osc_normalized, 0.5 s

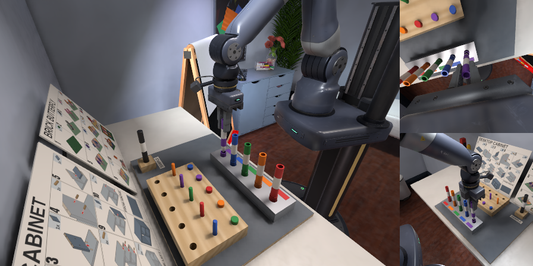R 450 115 161, -1 0 -100, 33 -94 -1, 17. Base. Camera 613 640 471, -14 -84 -52, -98 18 -3

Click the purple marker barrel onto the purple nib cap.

[-0.007, 0.000, -0.154, 0.000, 0.000, 0.000, 1.00, 0.000, 0.000, 0.000]
